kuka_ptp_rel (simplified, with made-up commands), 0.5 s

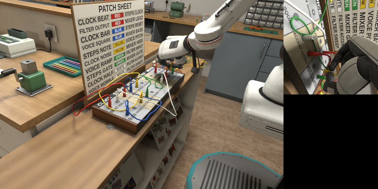R joints -27 5 140 -105 52 64, 526 17 83, 13 -68 -72, 98 17 1, 0, tips 25 52 155, 26 77 157, 10 64 90, -14 61 80, -31 60 72. Torso joints 459. Base. Camera 245 830 421, 40 -76 -51, -87 -50 6

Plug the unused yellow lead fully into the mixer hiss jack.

PTP_REL {A1 0.03, A2 0.36, A3 0.02, A4 -0.41, A5 -0.01, A6 0.54}
